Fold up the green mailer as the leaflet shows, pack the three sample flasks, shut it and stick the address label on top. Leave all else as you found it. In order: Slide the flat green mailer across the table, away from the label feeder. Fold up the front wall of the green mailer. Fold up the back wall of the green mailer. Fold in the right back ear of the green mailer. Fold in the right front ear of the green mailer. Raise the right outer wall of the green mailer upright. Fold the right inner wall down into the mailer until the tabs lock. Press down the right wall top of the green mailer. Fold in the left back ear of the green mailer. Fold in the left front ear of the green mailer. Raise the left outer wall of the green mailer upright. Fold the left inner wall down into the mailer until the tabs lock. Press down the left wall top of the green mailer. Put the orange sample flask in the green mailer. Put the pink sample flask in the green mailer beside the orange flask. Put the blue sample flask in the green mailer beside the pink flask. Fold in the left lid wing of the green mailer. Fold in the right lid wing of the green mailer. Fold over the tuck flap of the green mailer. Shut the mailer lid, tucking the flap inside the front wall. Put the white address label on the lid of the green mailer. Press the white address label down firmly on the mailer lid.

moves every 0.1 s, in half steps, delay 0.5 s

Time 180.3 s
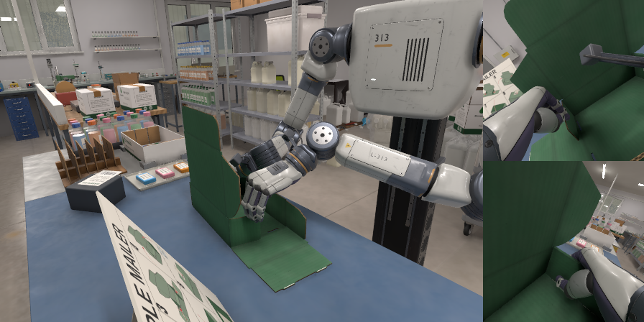C520 R470599450453588493429467562004t521545621i521567625m504560625r488559622l471561610e537575516 L502585400467594501586530541000t511443618i518451625m502447625r487449621l472447609e610565370

Rt498511495i500488497m500497499 L489508498
Rt499520490i499483495m500494498 L485512497
Rm500494497 L483516496t504487492i499513494
Rt499518491i499485495l501499500 L485522495500500498500t505486492
R496532499t499508496i500493498m500498499 L488524495
R496524499t500499500i501500500m500501500l500501500e505498513
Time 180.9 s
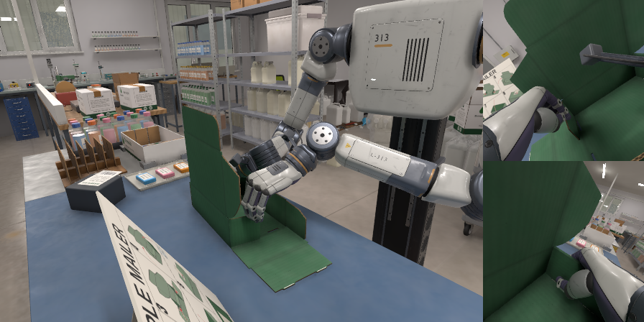C520 R470599450454588493429467562004t520544622i521566625m504560625r488559622l471561610e537575516 L502585400467594501586530541000t513443618i521452624m503448625r487449621l472447609e610565370

R496516499t500497500i501502500m500502500r500503500l500503500
R496506499t499500500i500499500m501500500r500501500l500501500
R497480505485500499500t499498500i500501500m500502500r500502500l500503500 L493522496
R501448514477500489500t500498500i500502500m500502500r500502500l500503500
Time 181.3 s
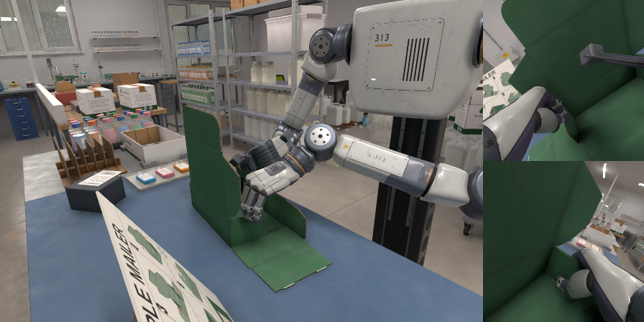C520 R470599450454588493428468562002t520545621i520566625m504559624r488559622l471561610e537575515 L500586400466594500586531541000t511442618i518451624m501447625r487449621l472447609e609565370

R503426520471498482500t498477502i500515500m500513501r500515500l500513500e497484538
R505426519470492476500t496465502i500517500m500519501r500522500l501518500
R504444516474482477500t496470501i500510500m500517501r500518500
R502458510481472480500t497495500i500495500m500503500r500502499l501503499
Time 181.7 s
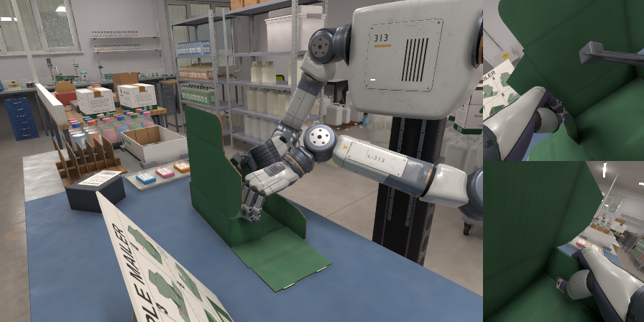C520 R470599450454588492429468562007t520543622i521568625m504561624r488560622l471562610e537575516 L500586399466594500586531541000t511442617i518451624m502447625r487449621l472447609e609565370

R502474508490464486500t499504500i500494500m500499500r500498500l501501499
R499484504496460491500r500498500
R499492504499458496500e493458563
R497496503501458498500e490454562
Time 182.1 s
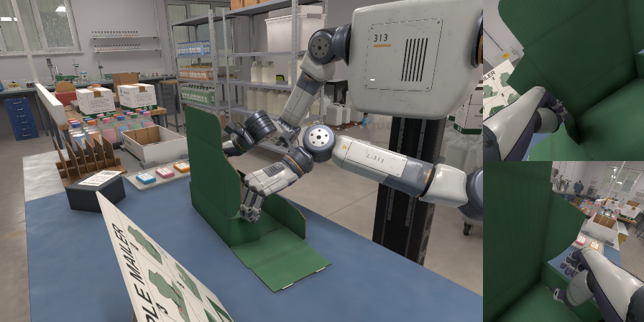C520 R471586453466591474424490564049t517516624i521583626m504577626r488578622l471578610e536572521 L500586399466594500586531540000t512442617i519451624m502447625r487449621l472447609e609565370

R497498503503458497500
R496500501503458497500
R496500501504458499500
R496502501504460499500
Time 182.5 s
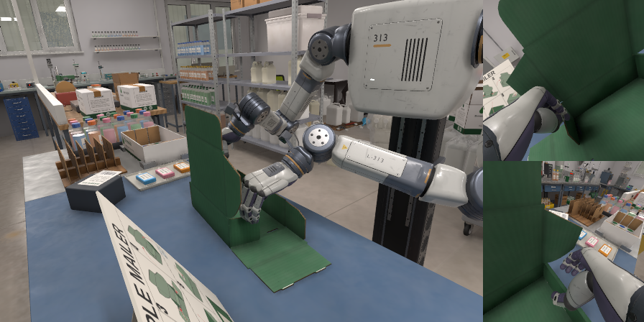C520 R473580454482591462410501544048t515515624i521578626m504578626r488579622l472581609e536567531 L500586399466594500586531540000t512442617i519451624m502447625r487449621l472447609e609565370

R496502501504460499500
R496502501504458499500e484448537
R496502501504458501500
R496502499504458501500
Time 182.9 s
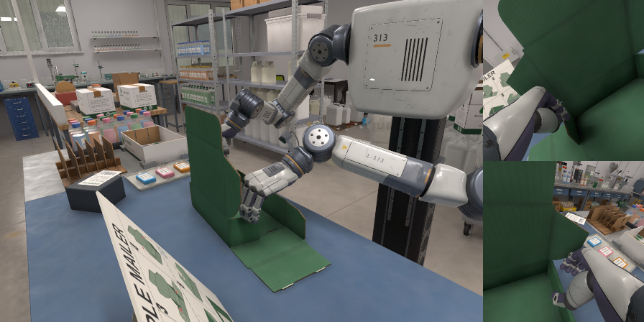C520 R474580455495592461401502517047t515515624i521578626m504578626r488579622l473581609e534558542 L500586399466594500586531540000t512442617i519451624m502447625r487449621l472447609e609565370

R498502499504458499500
R498500499504460499500m500500499
R498500499502470500500
hold
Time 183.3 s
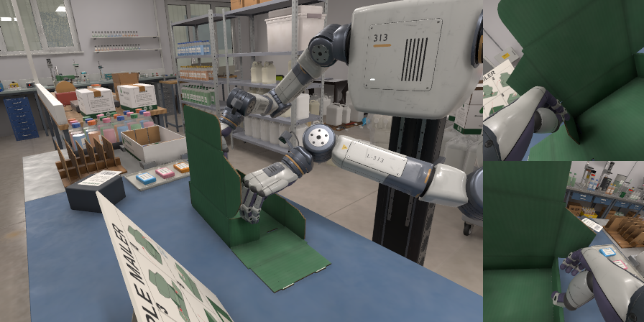C520 R474579456506593463401502489047t515515624i521578626m504578626r488579622l473581609e531549550 L499586399466594500586531540000t512442617i519451624m502447625r487449621l472447609e609565370

hold
Rm500501501
R496504499
R494506499502500500500
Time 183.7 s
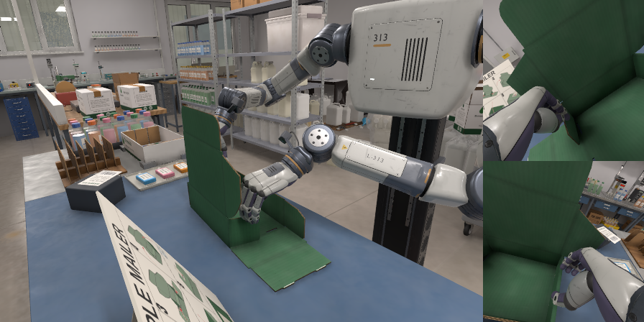C520 R475579456515594469407502463047t515515624i521578626m504578625r488579622l473581609e527539555 L499586399466594500586531540000t512442617i519451624m502447625r487449621l472447609e609565370

R489514496502498500500
R485522495m500499500
R489526496500498500500e493498498
R493528498
R498530499t499501500m500500499
R498536499m500501499
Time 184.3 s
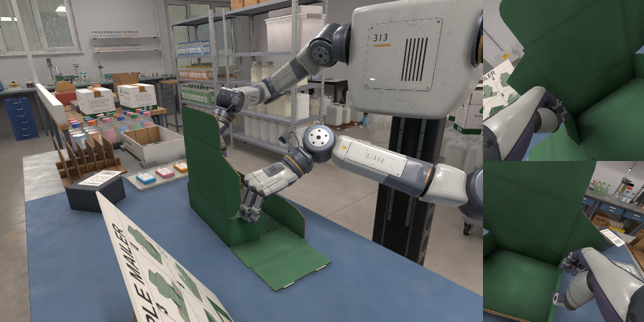C520 R474579456516594469409502459048t515515624i521578626m504579626r488579622l473581609e526537555 L499586399466594500586531540000t512442617i519451624m502447625r487449621l472447609e609565370

R498542499i500501500
R500546500t497503501
R500550500
R502552500t496505501i500503500
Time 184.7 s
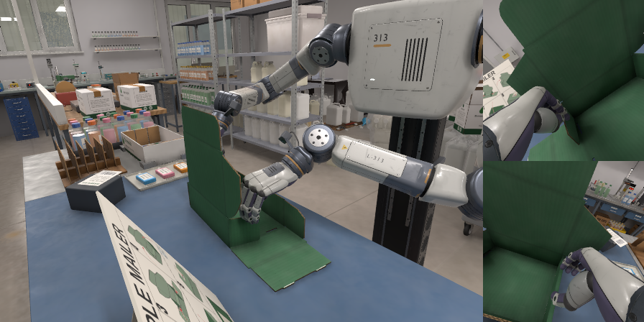C520 R473582456516594470409502458048t516514624i521578626m504578626r488579622l473581609e524536555 L500586399466594500586531540000t512441617i519451624m502446625r487449621l472447609e609565370

Rm500501501
R502550501t497504500i500502500
R500538500t498507500i500498500m500499500
R500526500t498510499i499496500m500497499
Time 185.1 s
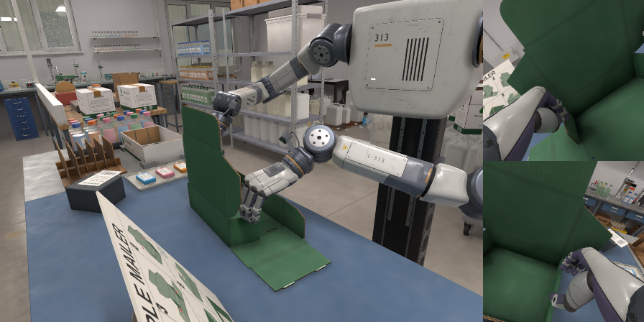C520 R472582455516594469409502458050t517512624i521576625m504578625r488579622l473581609e523536555 L500586399466594500586531540000t512441617i519451624m502446625r487449621l472447609e609565370

R500516500
R500508500m500499500
R500502500t498506500i500497500
R500496498502498501500
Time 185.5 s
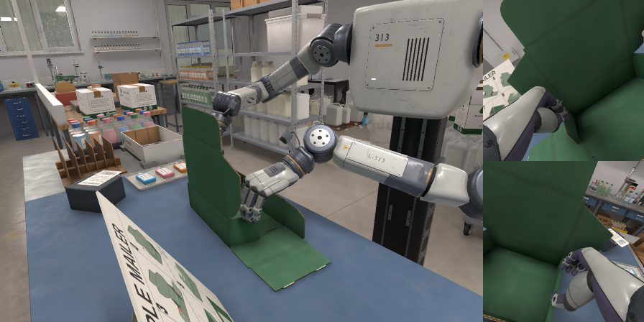C520 R472582455517594470410503457050t517513624i521577625m504579625r488579622l473581609e523536555 L500586399466594500586531540000t511441617i519451624m502446626r487449621l472447609e609565370

R501494496512494507500t498499500i500501500m500501500
R502496493524490515500t499496500i500503500m500502500
R504498493529488518500t499494501i500504501
R504500493529486520500
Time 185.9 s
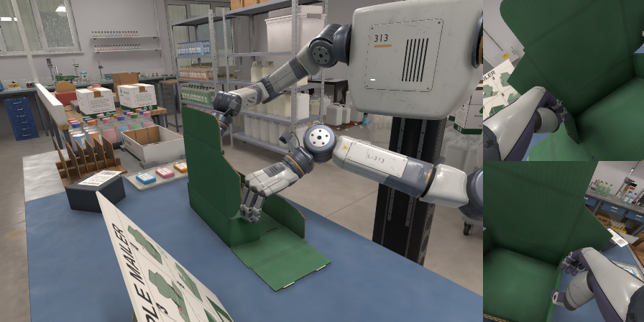C520 R473582456516594470409502458043t517519624i521577625m504576625r488579622l473581609e524536555 L500586399466594500586531541000t511441617i519451624m502446626r487449621l472447609e609565370

R504500493529486518500i500501500
R505504495527488516500 Lt507488494
R501512496
R500520498507496502500
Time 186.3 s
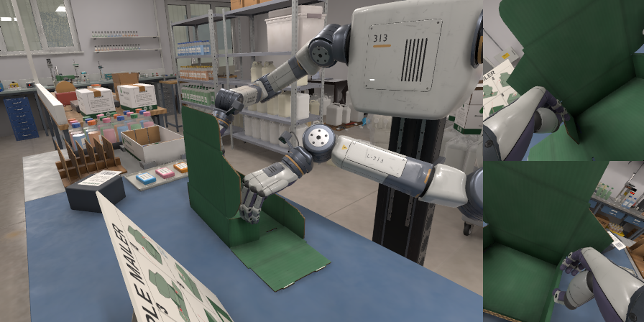C520 R473581456513597478411501455042t515520624i521576625m504577625r488579622l473581609e522534554 L500586399466594500586531540000t511441617i519452624m502446626r487449621l472447609e609565370

R498522499
R498522500
Rt501500500
hold
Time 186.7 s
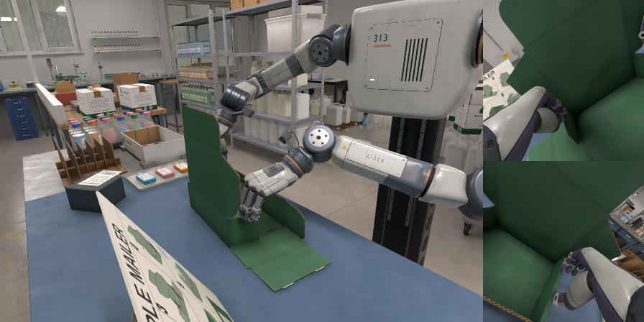C520 R474581456502600497415500447048t514515625i521578625m504578625r488579622l473581609e514530551 L500586399466594500586531541000t511441617i519452624m502446626r487449621l472447609e609565370

hold
Rt502501500 L498508499e497494495
L499494496
L510478481503506497500
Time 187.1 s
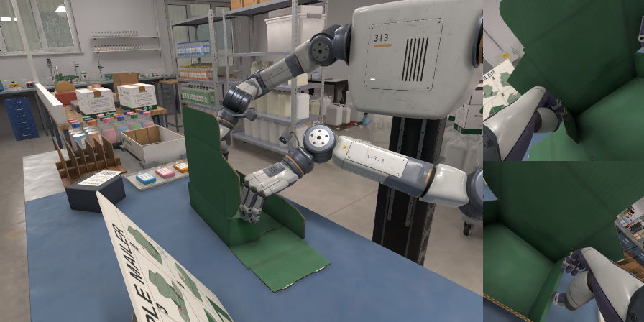C520 R475582455500600500416500446048t514515624i521578625m504578625r488579622l473581609e513531550 L500586399466594500586531541000t511440617i519452624m502446626r487449621l472447609e609565370

L525468467504512501500t506491495i501510495
Rt503503501i500502501 L555484454509516502500t507489494i501511495
L580510454514518505500t506488493i500511494
Rt503503501i500502501 L597528456515518505500i497511495e625492437
Ri500503500 L598532464515518505500
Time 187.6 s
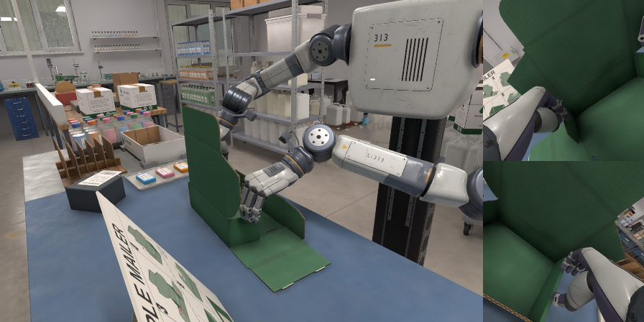C520 R474582455500600500416501446049t514514624i521577625m504578625r488579622l473581609e513531550 L500586399467594500586530541000t511441617i519453624m502446626r487449621l472447609e609564369

R499522502500502500500t503503500 L597530483515520505500
L597532502516520506500t503491495i496506497
Rt504503500 L595530527518520506500t501499500i496501498m501504498
Rt504504500 L587526545515518505500t500507504i497498499m501502499
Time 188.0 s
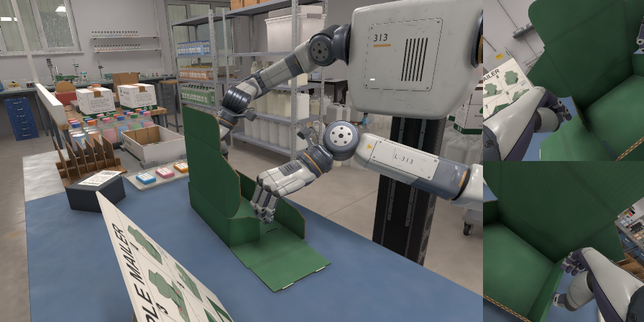C520 R474582455500600500416500446049t514514624i521577625m504578625r488579622l473581609e513531550 L510583392466594508589529534000t513441618i521453623m503447625r487449621l472447609e621563360

L560522564513516503500t500513507i499496500m501500500
L528520574511512502500t500513507i501497500
L492514572t499513506i501497501e482530529
Rt504504501i500502501 L474508562i501498501m500501500
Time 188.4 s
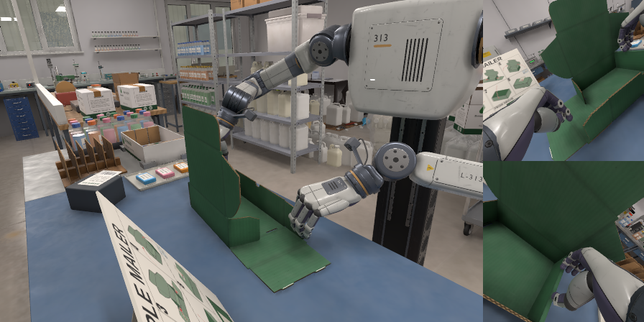C520 R475582455500600500416501446049t514514624i521578625m504578625r488579622l473581609e513531550 L529588388464591522592530525000t515440617i524456623m503448625r487449621l472447609e645560351

L473504535500500500500t498515505i501498502m500502500
L485502514t497516505i501498502
Rt504505500i499503500 Lt497512503i501500501m500503499
Lt497512503i501499501
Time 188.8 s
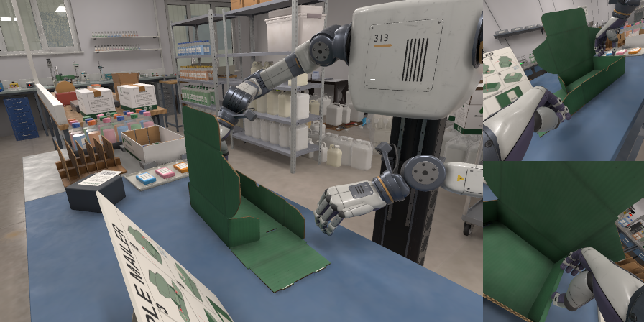C520 R475582455500600501416500446049t514515624i521578625m504578625r488579622l473581609e513531550 L543592400464587534593531518000t514441619i522452623m503447626r487449621l472447609e658560353

L496502499i502499501
Rt505505500
Lt496510503
Lt496510503
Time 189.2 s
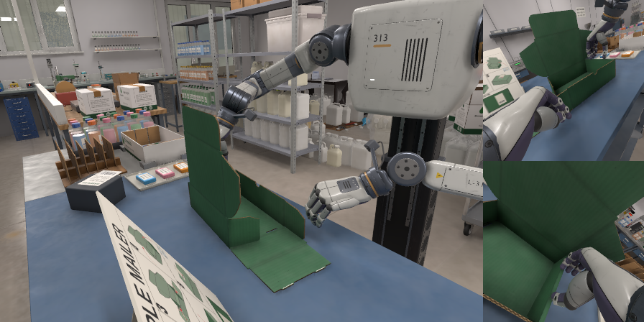C520 R475582455500600500416500446048t515515625i521578626m504578625r488579622l473581609e513531550 L540593408464587535593531518000t514442620i523451624m503448626r487449621l472447609e653565357

Ri500502500
Lt496509503
L491502496
L470500478500500498500
L443498458501500496500
L422496451502500493500i501498501
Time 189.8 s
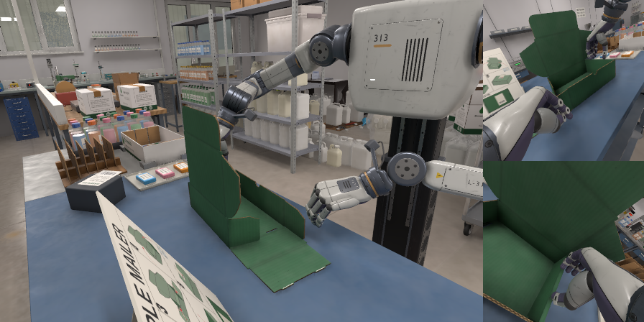C520 R475582455500600501416501446049t514515625i521579626m504578625r488579622l473581609e513531550 L540593408464587535593531518000t514445619i525452624m503450625r487449621l472447609e653565357

Ri500501500 L414498459502500491500
L414496484496498491500m500499501
L416494508491492490500e407502516
Rt505505499i500501500 L426492534487488487500
L437492546486484483500t495509503i502498501m500499500
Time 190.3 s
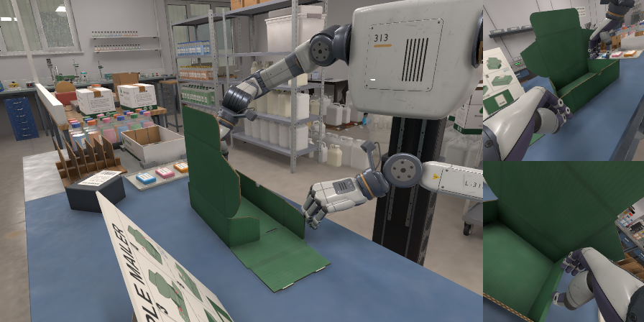C520 R475582455500600501416501446049t515515625i521579625m504578625r488579622l473581609e513531550 L535592405465587535594530518000t514445619i525452624m503450625r487449621l472447609e649563355

L456494548487484479500
L471498542492484475500
Ri500500501 L482500535494486475500t495510503i501498501
Rt504506500 L483500533494488475500t495509503
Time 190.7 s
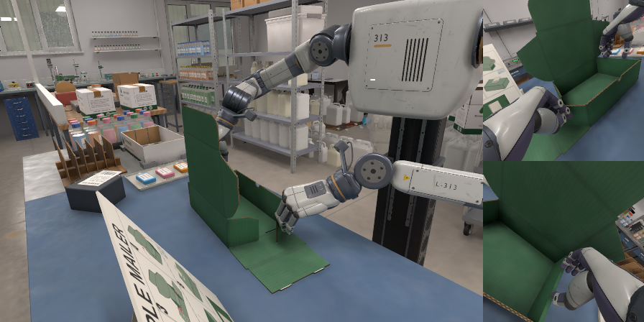C520 R475582455500600501416501446049t515515625i521579625m504578625r488579622l473581609e513531550 L520592400470589533595525519000t514446619i525452625m503451626r487449621l472447609e632561354

L484500535498492476500t495507503i500499500r500502500l500501500
Rt503505501 L484502537504496474500r500504500l500504500
Rt502505501i501501500 L484502535509496475500i501499500
L486504534509498475500t495506502i501499500
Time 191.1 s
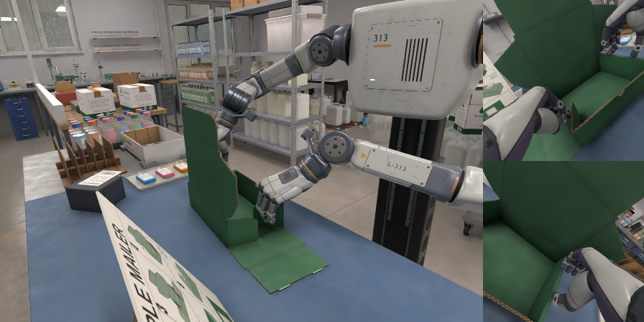C520 R475582455500600500416500446049t516515624i521579625m504578625r488579622l473581609e513531550 L511590409479595523595514527000t514446619i527451625m503451625r487449621l472447609e615563362

Rt501503500 L491506533509498479500
Ri500500499 L499506529510496483500e473484508
Rt500503500 L502504518507496488500e482482494
L500504508t495506503e489482488
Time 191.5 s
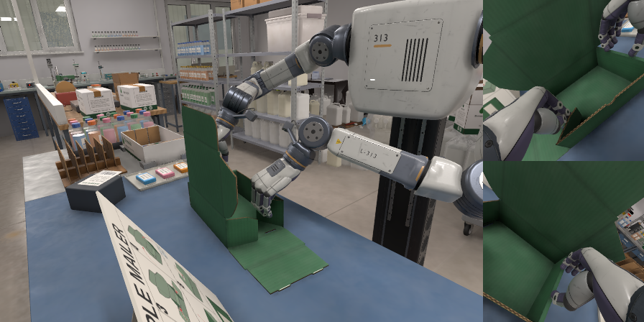C520 R474582455499600500416500446047t517516624i521578626m504578625r488579622l473581609e514531550 L509590415494598521595499533000t514447620i526452625m503451625r487451621l472448609e604561369

Rt500502500 L499504502501500498500e496492493
Rt500502501i500500501
Lt494507502
Rt500501500 Li501499500
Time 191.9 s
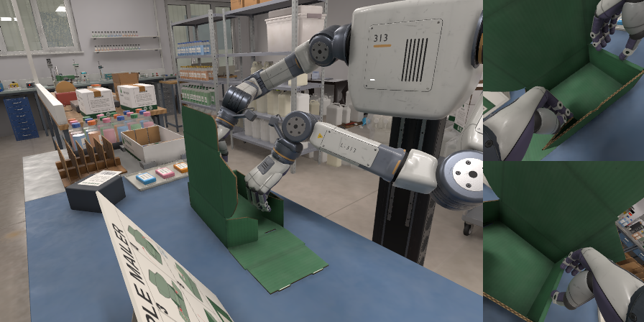C520 R474582455500600500416500446047t517516624i521579625m504578625r488579622l473581609e513531550 L509591422507596528593483534000t514447620i526452625m503451625r487453621l472451609e597559374

Rt500501500
Lm499499501
Rt500501501 Li501498500
L498502500t494506503i501498500
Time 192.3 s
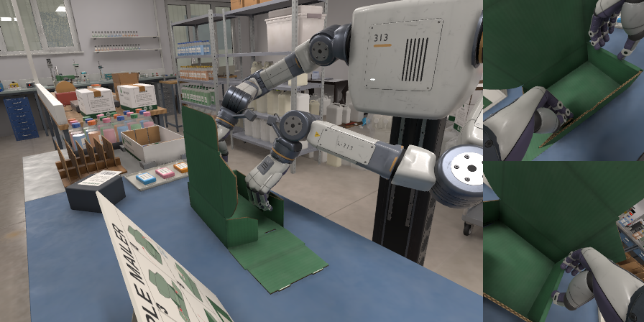C520 R475582455501600501416501446047t516517624i521579625m504578625r488579622l473581609e513531550 L509591423510595529592480534000t514447621i527452625m503451625r487453621l472451609e595557372

Rt500500501 Li501498500
Lt495506502i501499500
Lt495505501
Li501500499m500499500
Rt499499500 Li501499499
Li501499499
hold
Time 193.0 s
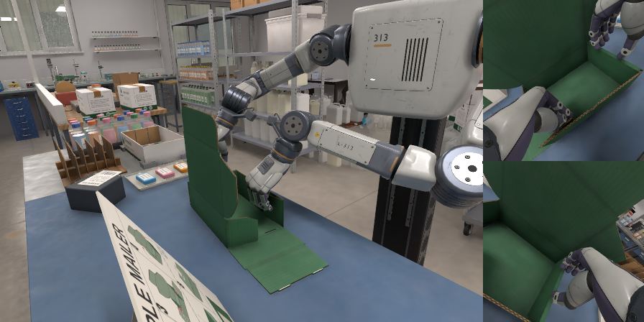C520 R475582455501600501416501446047t515516625i521579626m504578625r488579622l473581609e513531550 L509591423510595529592480534000t513447622i527452625m502451626r487453621l472451609e596557372

hold
Rt499499500
L498502499498500500500
L494498477493502512500
Rt499499501 L491496455485504524500i501499499
L498496447487506530500i501499499m500499501
Rt498498501 L508500457492508529500i501499499
L514502462497508530500i501499499
L518504463499508529500i501499499
L532506451505512530500t494512503i502495500m500497501r500496500l500496500e591508450
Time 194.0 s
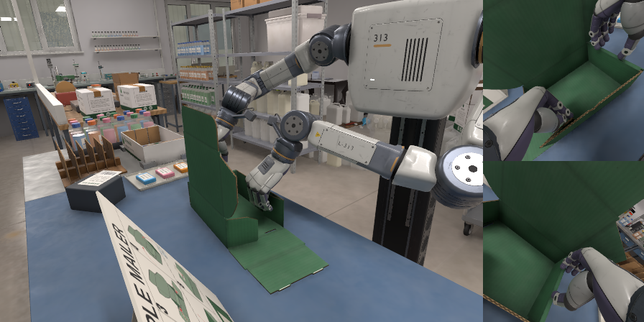C520 R474582455501600501416501446048t516516624i521579626m504578625r488579622l473581609e513531550 L509591422507596528592483534000t514447621i527452625m502451626r487453621l472451609e596557371

L545510438511518528500i502495500e611496439
L549510431511522528500i502495500e614482434
L544508434509526529500i501496500m499497501l500499500
Rt499497500 L534504445506530527500i501496500
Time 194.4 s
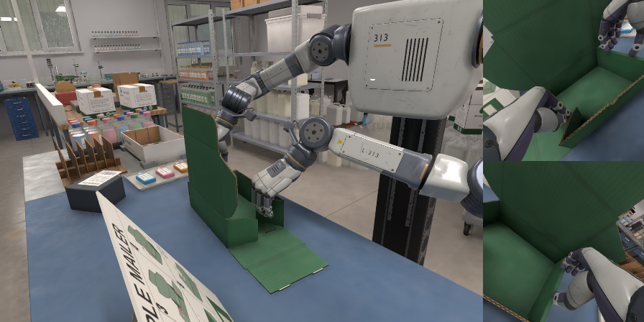C520 R474582455501600501416501446048t515516624i521579626m504578625r488579622l473581609e513531550 L510590412489597521595504530000t514447621i527452625m502451626r487453621l472451609e607559364

L525502449502532524500i501496500
L517500453500532525500i501496500
L517500453498532525500t495510502i501496499
L517500453498530525500
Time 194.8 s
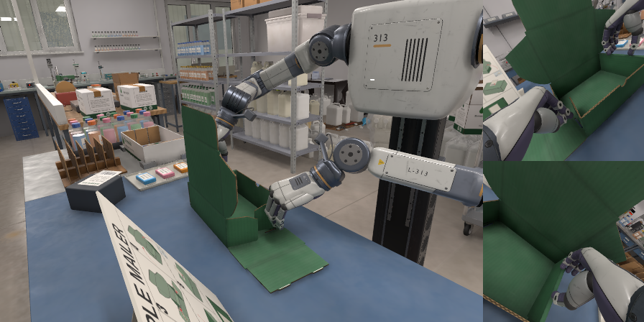C520 R474582455501600500416501446048t515516624i521579626m504578625r488579622l473581609e513531550 L517591401473592528595522521000t514449622i527451625m503451626r487450621l472447609e626559353

L519500450498530525500i501498499
L519500448498530525500t496502500i499501499m500499500
Rt499497501 L519500448497532523500i498503500m500501500
L518504455497532523500t500487495i497507498m500504498
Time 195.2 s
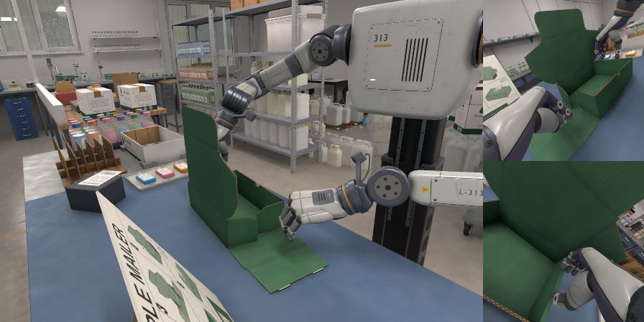C520 R474582455501600500416501446048t515515624i521579626m504578625r488579622l473581609e513531550 L523591392464586536592538502000t513450622i526451625m502451626r487450621l472447609e637548341

Rt498497501 L518506455497532523500t500485494i497508498m501505498
L515510457499532523500t499496499i497502500m501503499
L510512456497534523500t498505502i498496502m501502500
L504520458497534523500
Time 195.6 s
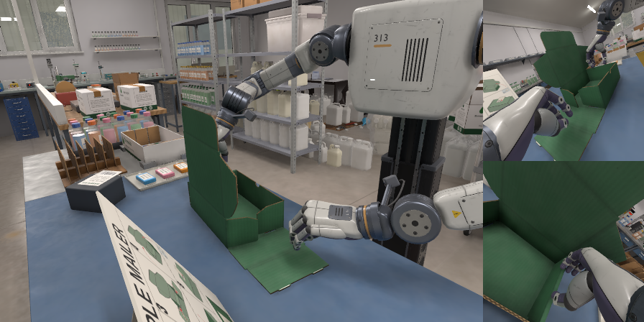C520 R474582455501600501416501446048t515515624i521579626m504578625r488579622l473581609e513531550 L527591382457580542583554483000t510458624i527448624m501448627r487449621l472447609e632525330

L501524461497532523500t499505501m501502499
R499520506500500502500 L497532462497532523500e453562534
R498518509501500504500 L494532465497530523500
R496518511504500507500t498496501 L495530479499520515500t499501500i499500500
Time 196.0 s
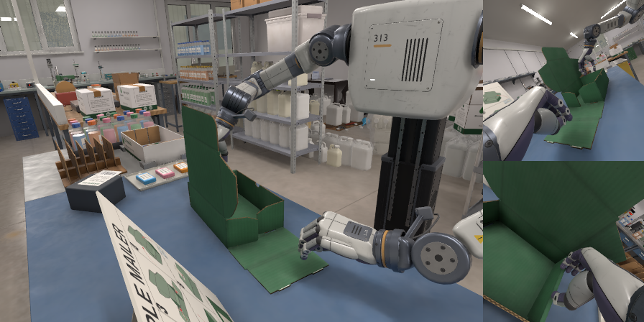C520 R474582455501600501416501446048t515516624i521579626m504578625r488579622l473581609e513531549 L531591373454573550567566466000t510451622i524455623m501447628r487449621l472447609e626518330

R495516514504500509500 L494520493499508506500
R494516518501500506500e509492510 L494512501i500501499
R494518520497500503500e512486518 L495508503i500501499
R492518518491500498500 L495506505
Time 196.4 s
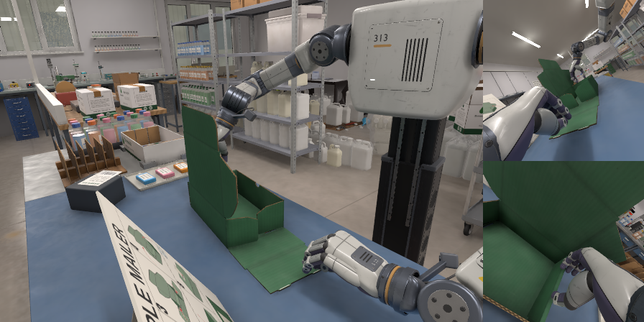C520 R474582455501600501416501446048t515516624i521579626m504578625r488579622l473581609e513531549 L532595365455567559547574452000t510456623i522451625m501448628r487449621l472447609e617525334

R494516516488500495500t501496500 L495504505t499500500m500502499
Rt504496500 L495500505i500501500
L497500503
Rt505496500 Lm501502499
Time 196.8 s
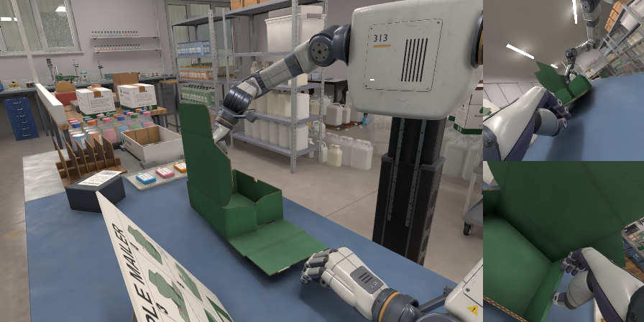C520 R473582457497600503416499446048t514515625i521579626m504578625r488579622l473581609e513530550 L531599362456564563537577448000t510456623i522451625m502448628r487449621l472447609e612532339

Rt505497500 Lt499501500
Rt505497500
Rt504497501
Rt503497501 Lt499500500
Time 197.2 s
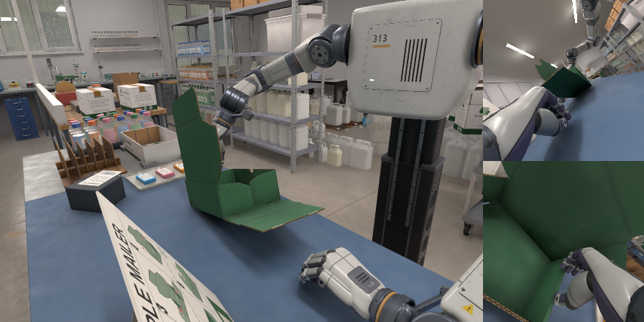C520 R472582459499600498416498446048t511515624i521579626m504578625r488579622l473581609e515526554 L530600363456564562537577448000t510456623i522451624m501448627r487449621l472447609e612533340

L500500500
hold
Rt499497500
hold
